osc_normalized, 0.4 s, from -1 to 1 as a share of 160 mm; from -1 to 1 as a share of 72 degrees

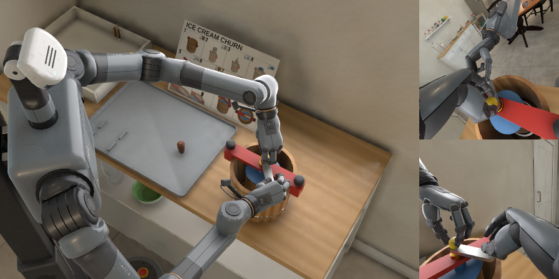R 620 -43 250, 39 71 -59, 91 -21 35, 12, tips 17 33 124, 25 62 125, 6 62 125, -13 40 67. L 618 44 260, 1 2 -100, -1 100 2, 17, tips 18 -29 123, 25 -62 124, 6 -63 124, -14 -42 56. Base. Camera 260 -834 1572, 12 59 -79, 97 -23 -2

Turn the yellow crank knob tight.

[0.000, 0.000, 0.000, 0.000, 0.000, 0.000, 0.75, 0.000, 0.000, 0.000, 0.000, 0.000, 0.000, 0.000, 0.000, 0.000, 0.000, 0.000, 0.000, 0.000, 0.001, 0.025, 0.001, 0.005, -0.282, 0.63, -0.002, 0.063, 0.010, 0.001, -0.032, 0.007, 0.000, -0.035, 0.009, 0.000, 0.000, 0.000, 0.000, 0.000, 0.000]
